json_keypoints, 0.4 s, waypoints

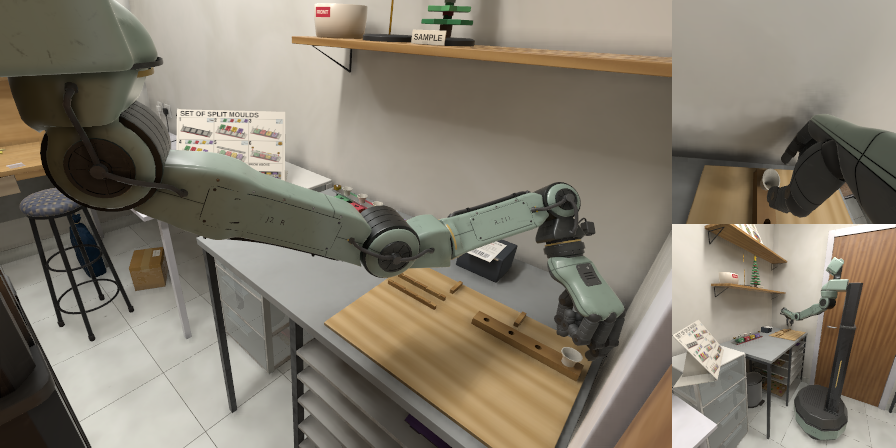R 639 -487 88, -3 -4 -100, -51 -86 5, 25, tips 19 25 149, 20 87 150, 8 52 89, -14 48 80. Base. Camera -47 -487 594, 65 59 -48, 69 -72 3
{"arm": {"points": [642.4, -481.6, 207.7, 650.8, -467.2, 86.8, 627.7, -506.3, 89.0], "thumb": [19.3, 25.1, 148.7], "index": [19.5, 87.3, 150.5], "middle": [7.6, 52.0, 89.0], "ring": [-13.5, 48.4, 79.8]}, "base": [0.0, 0.0, 0.000]}

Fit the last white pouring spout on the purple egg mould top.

{"arm": {"points": [641.4, -482.9, 180.7, 650.5, -467.2, 60.0, 627.5, -506.3, 61.7], "thumb": [19.2, 25.2, 148.7], "index": [19.5, 86.4, 150.4], "middle": [7.4, 52.1, 89.2], "ring": [-13.5, 48.4, 79.9]}}
